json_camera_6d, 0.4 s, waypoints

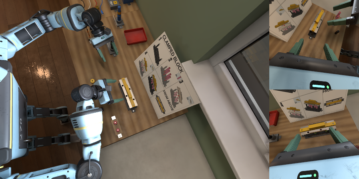R -93 5 785, 62 -6 78, 37 90 -23, 99. L -135 -186 811, 34 77 54, -81 53 -25, 70. Base. Camera 919, 11 -28 -95
{"right": {"position": [-0.093, 0.005, 0.785], "rotation": [0.689, -0.431, -0.582, 0.373, 0.900, -0.226], "gripper": 0.099}, "left": {"position": [-0.135, -0.186, 0.811], "rotation": [0.479, 0.350, -0.805, -0.811, 0.528, -0.253], "gripper": 0.070}, "base": [0.000, 0.000, 0.000]}

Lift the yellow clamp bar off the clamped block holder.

{"right": {"position": [-0.080, 0.007, 0.801], "rotation": [0.690, -0.427, -0.584, 0.374, 0.901, -0.218], "gripper": 0.096}, "left": {"position": [-0.135, -0.186, 0.811], "rotation": [0.469, 0.348, -0.812, -0.817, 0.521, -0.248], "gripper": 0.070}, "base": [0.000, 0.000, 0.000]}
